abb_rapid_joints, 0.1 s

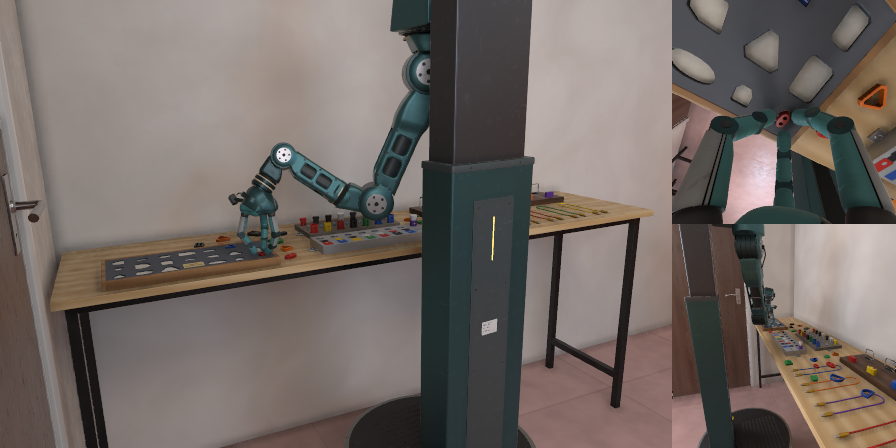R joints -63 16 109 16 -88 159, 246 394 42, 0 0 -100, -2 -100 0, 23, tips 0 -20 153, 17 10 153, -17 10 153. Torso joints 615. Base. Camera -1042 831 426, 87 -44 -24, -46 -89 -3
MoveAbsJ [-63.0,16.0,109.2,16.3,-87.9,159.0], vmax, fine, tool0;
g_MoveTo 23.2;
Set_thumb [0.0,-20.3,152.8];
Set_index [17.2,9.9,152.6];
Set_middle [-17.0,9.8,152.6];
Set_torso [614.9];
Set_base [0.0,0.0,0.0];

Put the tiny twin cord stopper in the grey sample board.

MoveAbsJ [-63.1,16.4,109.7,16.3,-88.8,159.4], vmax, fine, tool0;
g_MoveTo 23.6;
Set_thumb [0.0,-20.4,152.8];
Set_index [17.4,10.3,152.7];
Set_middle [-17.2,10.2,152.7];
Set_base [0.1,0.0,0.0];
